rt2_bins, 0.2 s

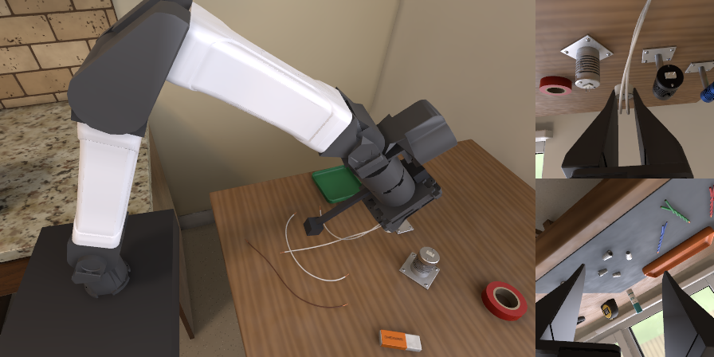R 300 -302 81, 71 11 -70, 36 79 50, 75. L 541 286 103, 63 9 -77, -12 99 2, 16. Camera 264 -5 544, 14 70 -70, 98 -19 1

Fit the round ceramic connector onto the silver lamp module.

0 128 128 128 128 128 128 0 136 118 133 127 128 168 217
